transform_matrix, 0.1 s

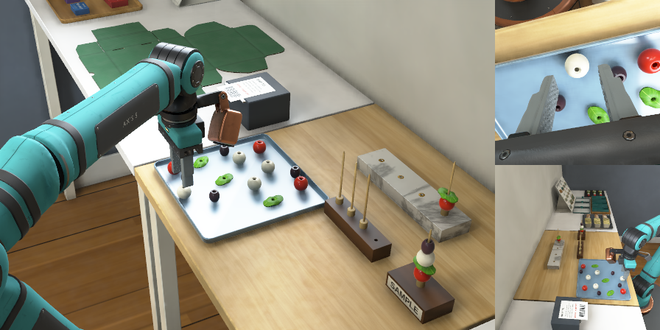R 279 174 60, 0 0 -100, 0 100 0, 43. Camera -93 -864 834, 37 74 -57, 90 -44 0
matrix: -1.000 -0.003 0.000 0.279 -0.003 1.000 -0.002 0.174 0.000 -0.002 -1.000 0.060; gripper: 0.043

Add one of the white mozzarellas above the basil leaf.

matrix: -1.000 -0.003 0.000 0.280 -0.003 1.000 -0.002 0.174 0.000 -0.002 -1.000 0.049
